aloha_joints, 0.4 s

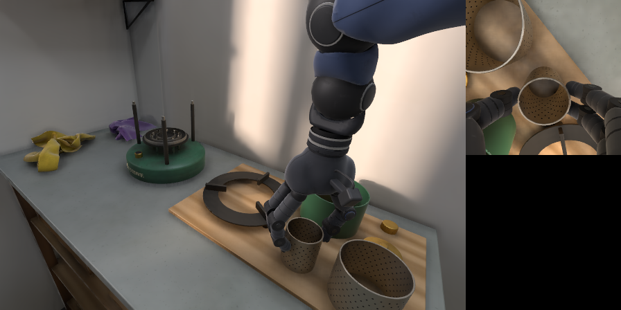R joints 134 45 -129 126 -68 20 32, 619 -274 917, 0 0 -100, -67 74 0, 60, tips 0 -42 176, 15 40 178, -15 40 178. Torso joints 529. Camera 266 -331 1239, 75 48 -45, 56 -82 6
[2.339, 0.793, -2.259, 2.196, -1.195, 0.351, 0.553, 0.39, 0.000, -0.042, 0.176, 0.015, 0.040, 0.178, -0.015, 0.040, 0.178, 0.529]

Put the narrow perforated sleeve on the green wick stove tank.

[2.356, 0.794, -2.250, 2.193, -1.209, 0.372, 0.549, 0.29, 0.000, -0.030, 0.174, 0.015, 0.030, 0.177, -0.015, 0.030, 0.176, 0.530]
